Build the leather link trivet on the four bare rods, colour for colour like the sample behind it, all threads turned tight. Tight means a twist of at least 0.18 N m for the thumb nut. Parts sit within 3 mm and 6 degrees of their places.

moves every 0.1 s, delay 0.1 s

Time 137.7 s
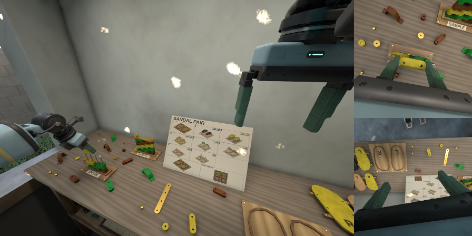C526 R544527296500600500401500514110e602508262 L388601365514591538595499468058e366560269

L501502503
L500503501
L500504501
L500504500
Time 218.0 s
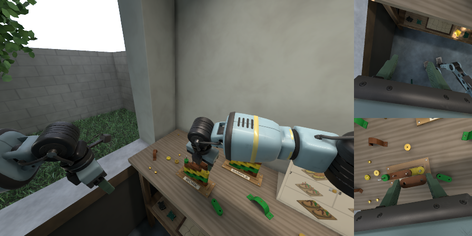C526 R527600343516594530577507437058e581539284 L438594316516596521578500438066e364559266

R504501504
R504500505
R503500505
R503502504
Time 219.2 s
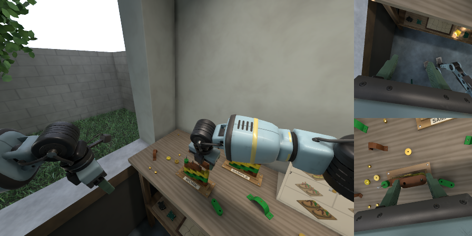C526 R529603346517594530577507436058e582542285 L438594316516596521578500438066e364559266

R502503500
R502504500
R502504500e498498501
R501504500
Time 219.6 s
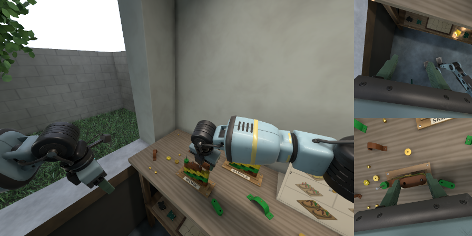C526 R530605346517594530577507436058e582542285 L438594316516596521578500438066e364559266

R500504500500500499500
R500505499500500497500
R499506499500500496500
R499505499500500496500
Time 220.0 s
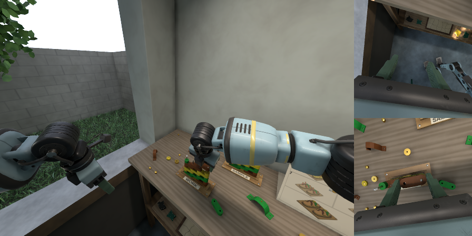C526 R530606346518593530577506436058e581542285 L438594316516596521578500438066e364558266

R499505500501500496500
R499505500501500496500
R499505500500500497500
R500504500
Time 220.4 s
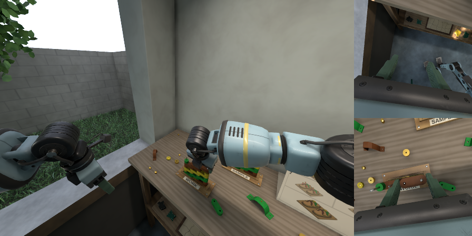C526 R529608346524592531577502436058e577542286 L438594316516596521578500438066e364558266

R500504500
R500503500
R500502500
hold
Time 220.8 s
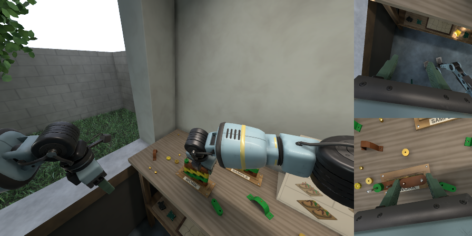C526 R529610346525592531577500436058e577543286 L438594316516596521578500438066e364558266

hold
R500501500500500500510
R500501500500500500508
hold
hold
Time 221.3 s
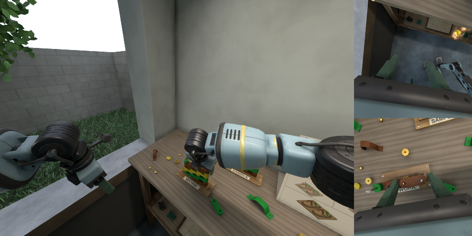C526 R529610346525592531577500436066e577543286 L438594316516596521578500438066e364558266

R499495500
R500486500
R501474499
R503463497
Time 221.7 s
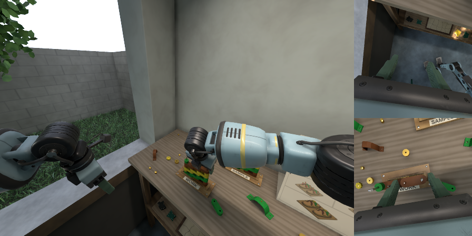C526 R529606346525592531577500436066e577540285 L438594316516596521578500438066e364558266

R511461490
R528476474498500501500
R542492462497500503500
R548500457496501503500
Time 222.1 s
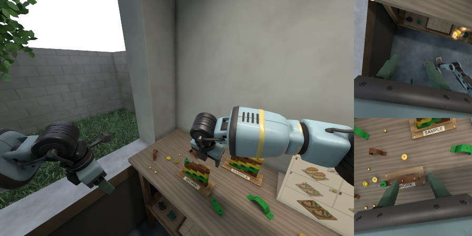C526 R538594338524592530577500437066e592534280 L438594316516596521578500438066e365558266

R547501456496501503500e554496469
R546501456496500503500e553496464
R547501456496500503500
R547502456496500502500
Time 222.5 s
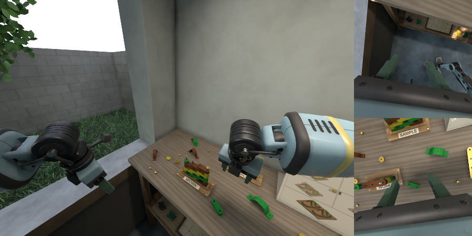C526 R558594320520595526577501436066e615533265 L438594316516596521578500438066e364559266

R546501458496500502500
R541501461496500502500
R536501466
R529501472e522504462
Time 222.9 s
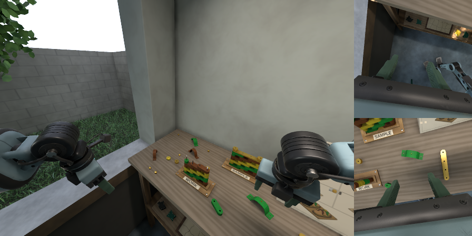C526 R576594303517596521577501436066e632537245 L438594316516596521578500438066e364558266

R523501478499501500500
R517500484
R512501490
hold
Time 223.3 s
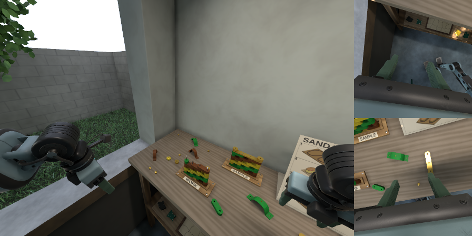C526 R586594294517596521577500436066e637538235 L438594316516596521578500438066e364559266

hold
R500500500
hold
B500499498
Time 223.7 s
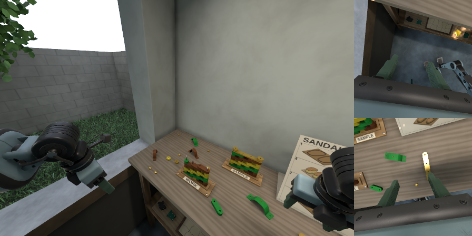C526 R587594294517596520577500436066e637539234 L438595316516596521578500438066e364559266

B501496489
B503492475
B505487461
L502500501 B506483449
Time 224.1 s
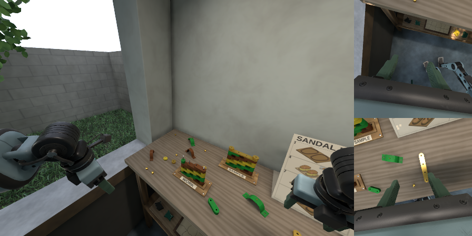C526 R587594293517596520577500436066e639539232 L438595316516596521578500438066e367559269

B506479439
B506477432
B507476428
B507476426
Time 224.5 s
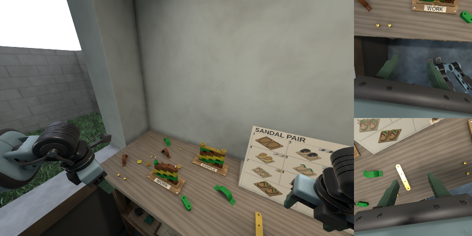C526 R587594293517596520577500436066e637539234 L438595316516596521578500438066e365559266

B507476428
B506478434
B505481443
B505484452
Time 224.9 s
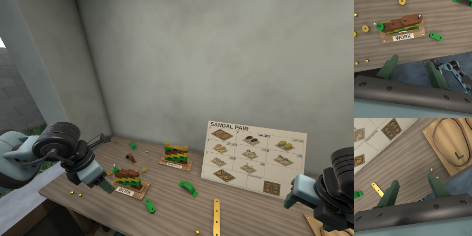C526 R587595293517596520577500436066e637539234 L438595316516597520578500438066e364559266

B504488465
B502493479
hold
hold
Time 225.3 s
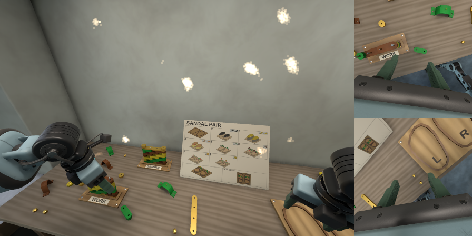C526 R586595293516597520577500436066e637539234 L438594316516597521578500438066e364559266

hold
hold
hold
hold
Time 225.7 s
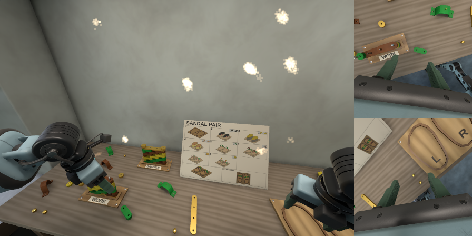C526 R587594293517596520577500436066e637539234 L438594316516596521578500438066e364559266

hold
L502504499500493500476
L506508498500485500500
L508511497500477500500
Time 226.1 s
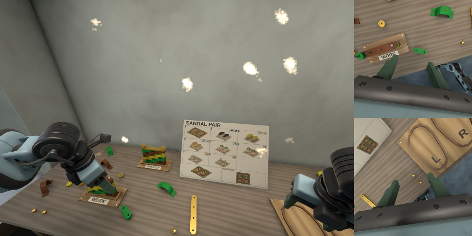C526 R587594294517596520577500436066e637539234 L439595316515596521581500441064e365559266

L509512497500470501500
L510513497501464501500
L510514497501460501500
L509514497500458500500
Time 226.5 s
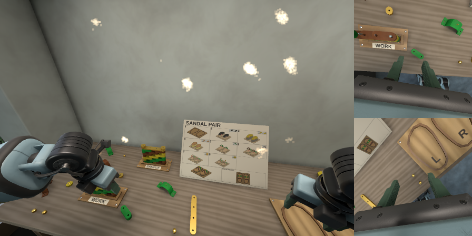C526 R587594293517596520577500436066e637539234 L443601314503596526599500487042e371564275

L509514497500457500500e522511522
L509515497501458500500e521503521
L508515498501459501500e520494521
L507516498500462500500e518491518
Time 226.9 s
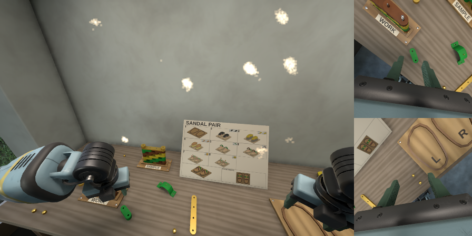C526 R587594293517596520577500436066e637539234 L447608313488596523588500547042e380566284

L507517498500467500500e516495514
L507522498500478500500e513505509
L506526498500490500500e508511504
L503525499
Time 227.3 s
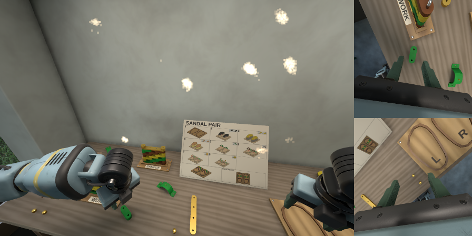C526 R587594293517596520577500436066e637539234 L450616312479597516562500579042e386567288

L501517501
L500509500
hold
hold
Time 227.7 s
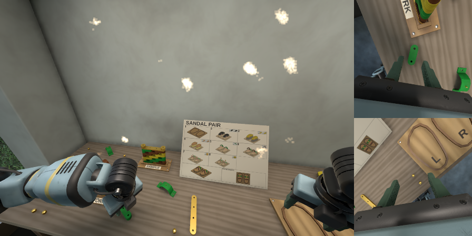C526 R587594293517596520577500436066e637539234 L451623312479597516561500579042e386569288

L500500500
L500502501
L498509502
L497517502
L496522503
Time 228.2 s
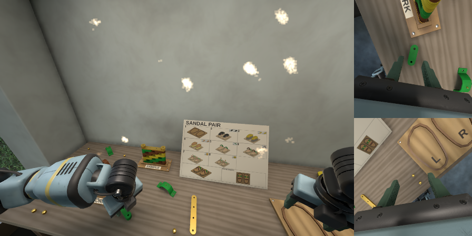C526 R587594293517596520577500436066e637539234 L450625313479597516561500579042e386571287

L496523503500501500500
L496519503
L497513502
L499506501
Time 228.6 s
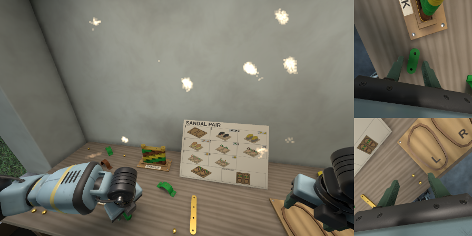C526 R587594293517596520577500436066e637538234 L448634314480597516562500578042e385574286

L500502500
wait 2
L500500500500500500460
L500500500500500500460
L500500500500500500460
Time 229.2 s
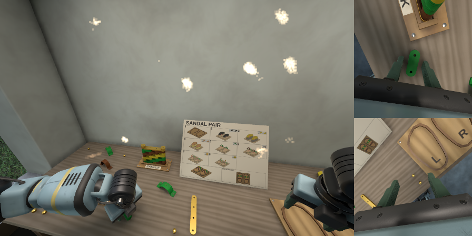C526 R587594293517596520577500436066e637539234 L448635314480597516562500578034e385574286

L500500500500500500473
hold
hold
L500494500
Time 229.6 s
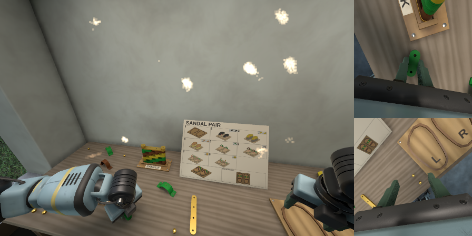C526 R587594293517596520577500436066e637539234 L448635314480597516562500578020e385574286

L500484500
L498472498500499500500
L494461494500497500500e493480500
L484456485499493500500
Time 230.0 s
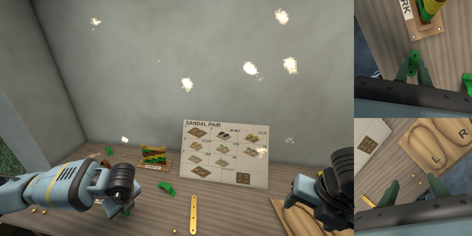C526 R587594293517596520577500436066e637538234 L447624313480597516561500579020e383569286

L473458474498489500500
L464461471497487500500
L458461477497486500500
L459465496497485500500
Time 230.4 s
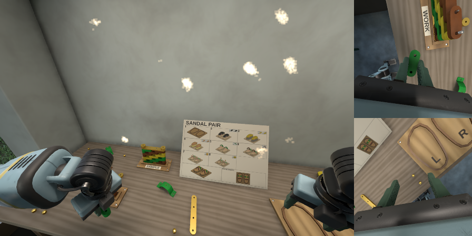C526 R587594293517596520577500436066e637539234 L435608303478597510548502588020e375562279

L464472524497484500500
L470480547497484500500
L477487557497485499500e509491512
L481493557498488499500e512488516
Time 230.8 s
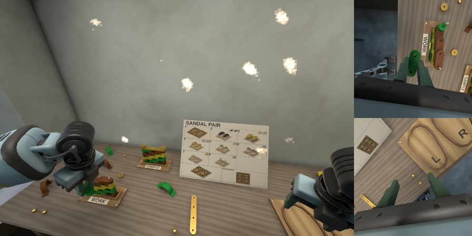C526 R587594293517596520577500436066e637539234 L421597315478598500527506596020e368557272

L481498552500490500500
L480502542500493500500
L479505533
L481508525
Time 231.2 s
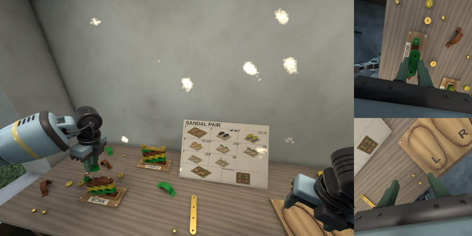C526 R587594293517596520577500436066e637538234 L411596336480598495514508599020e374554279

L486508516
L491506509
hold
hold
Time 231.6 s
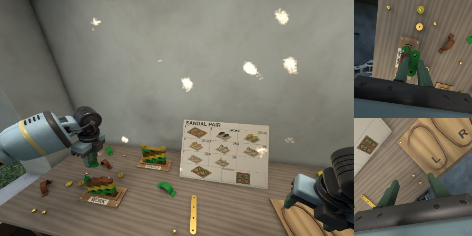C526 R587594293517596520577500436066e637538234 L406599341480598495514507599020e375555280

L500500500
hold
L499500499
L499501496
L500501494
L500501494
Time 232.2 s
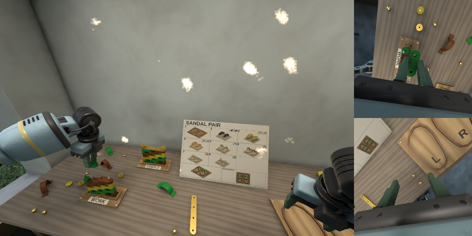C526 R587594293517596520577500436066e637539234 L406599340479598496514507599020e374555279

L500501495
L499502495
L499502494
L500502494
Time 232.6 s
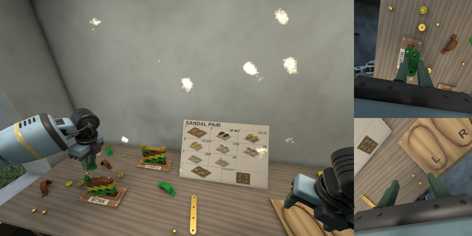C526 R587594293517596520577500436066e637539234 L406600338479598496514507599020e373555278

L500502494
L499502494
L499502495
L500502496500499500500
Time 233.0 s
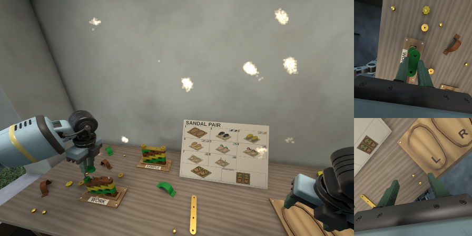C526 R587594293517596520577500436066e637539234 L406601335479598496514507599020e371555275

L500503497
L500504498
L500504499
L500504499
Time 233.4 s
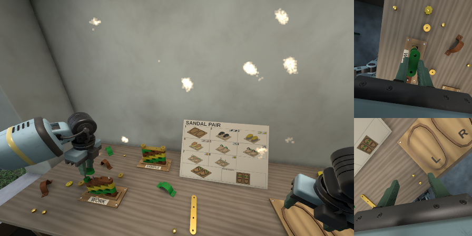C526 R587594293517596520577500436066e637539234 L406602334479598496513507599020e370556275

L500504500
L500503500
L499503501
L499504501
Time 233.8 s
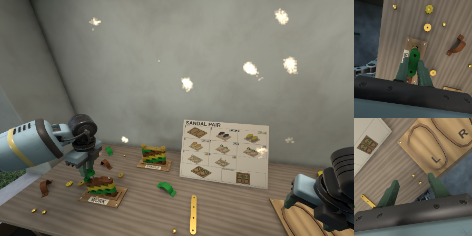C526 R587594293517596520577500436066e637538234 L406603334479598496513507599020e370556275

L499504502
L499504502
L499504501
L499504500
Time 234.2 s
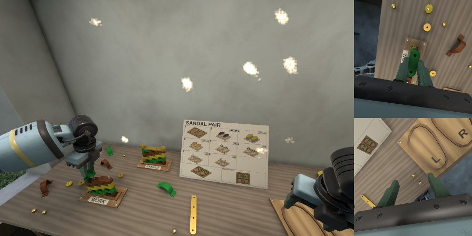C526 R587594293517596520577500436066e637539234 L405605334479598496513507599020e370557275

L500504499501500501500
L500505499503500502500
L501505499504501502500
L501505499504500502500
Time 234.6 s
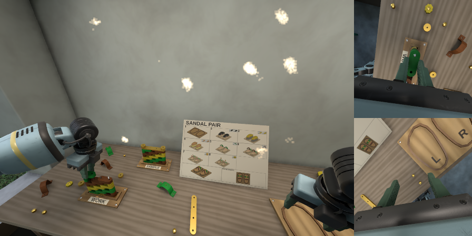C526 R587594293517596520577500436066e637539234 L405607334477597498513505599020e370557274

L501505498503500502500
L501505499503500502500
L501505500
L501504500
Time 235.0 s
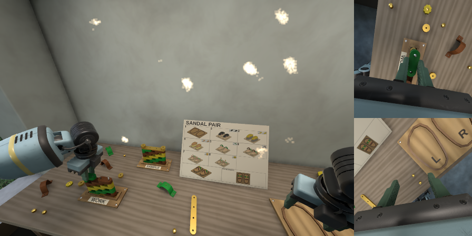C526 R587594293517596520577500436066e637539234 L406609334474597503513500599020e369558273

L500504500
L500503500
hold
hold
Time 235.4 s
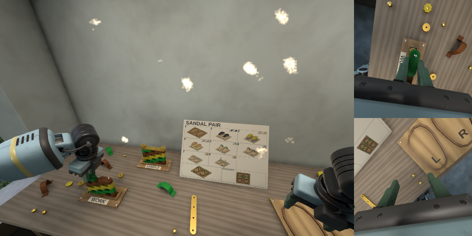C526 R587594293517596520577500436066e637539234 L406611334475597503513500599020e369558273

L500501500500500501522
hold
L500500500500500500500
hold
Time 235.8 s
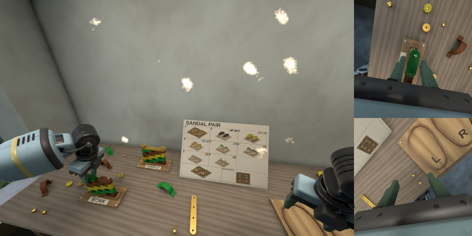C526 R587594293517596520577500436066e637539234 L406611334474596503513500599041e369558273

L500494500
L500485500
L502472500e500488501
L505461500500501500500
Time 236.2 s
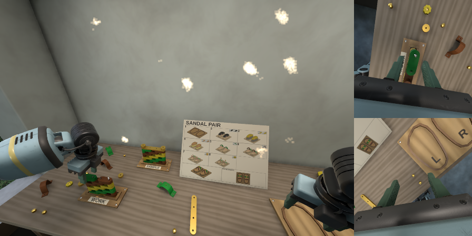C526 R587594293517596520577500436066e637538234 L406606334474597503513500599042e369556273

L520467497500507499500
L541487492499514498500
L556504489499520497500
L561510488498524496500
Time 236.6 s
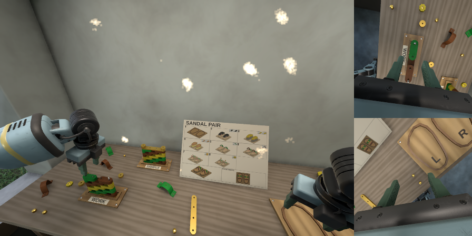C526 R587595294517596520577500436066e637539234 L418596332477597506527500596042e374555279

L561511488498527495500e522504521
L560511488497529496500e524504522
L561511488497530496500e528506523
L561512488496531496500e531507523
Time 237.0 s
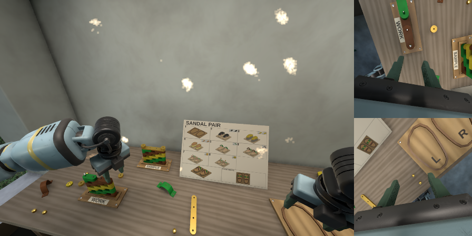C526 R587594294517596520577500436066e637539234 L442600327485598511560500580042e382556287

L561511488496532496500
L561512488495532496500
L561511488495531497500
L561511488495529498500
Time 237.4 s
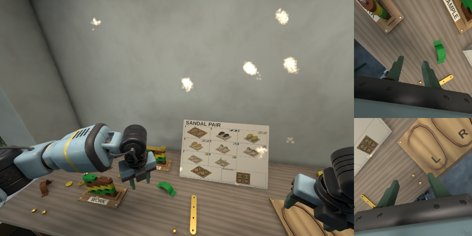C526 R587594293517596520577500436066e637538234 L471606322496600509592500539042e402560299

L560511489495528499500
L559511489496526499500e552504513
L556512489497522499500e551504509
L550515490497518499500e547506505
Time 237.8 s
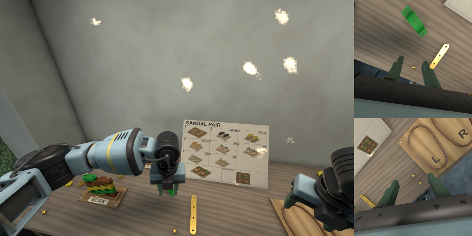C526 R587594293517596520577500436066e637538234 L498611317500600503600500499042e424563305

L540519492498512500500
L528522495500506500500
L517522497
L508519498500500499500
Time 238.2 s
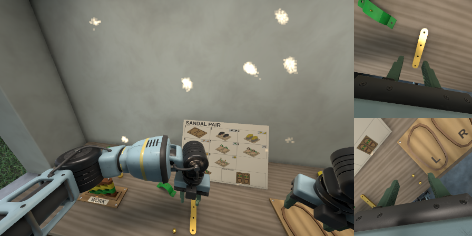C526 R587594293517596520577500436066e637539234 L513619314499600500599501483042e437567305

L503512499
hold
L500501500
hold
